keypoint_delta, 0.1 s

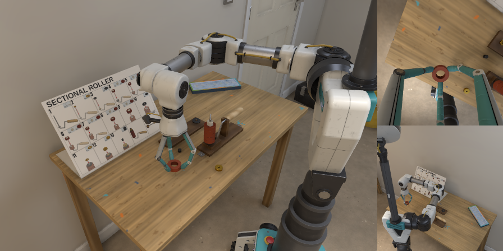R -43 658 672, -1 100 0, 68 1 74, 40, tips 0 -25 198, 23 14 199, -23 14 199. Base. Camera 1555, 0 59 80, 100 -1 0

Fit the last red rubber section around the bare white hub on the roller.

R530475551513500512493499490t500522494i470482488m531483488 B500500500
